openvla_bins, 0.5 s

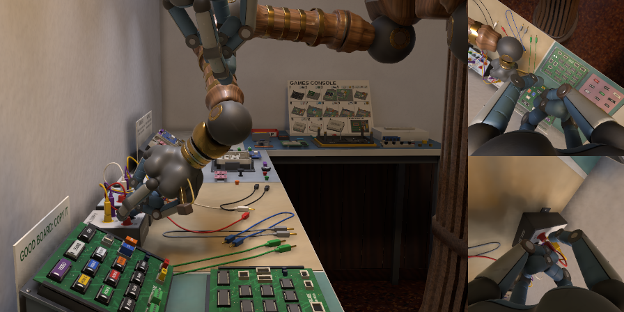R -208 111 1085, -71 61 35, -61 -78 12, 0, tips 0 20 150, 20 0 179, 0 -24 107, -20 0 179. L -11 -130 800, 21 86 47, 97 -12 -22, 0, tips 0 -20 148, 20 0 179, 0 24 107, -20 0 179. Base. Camera 383, 0 -98 -18

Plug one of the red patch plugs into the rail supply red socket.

126 113 126 120 135 103 0 128 128 125 128 128 128 128 128 128 128 128 128 128 128 128 128 128 128 0 128 128 129 128 128 128 128 128 128 128 128 128 128 128 128
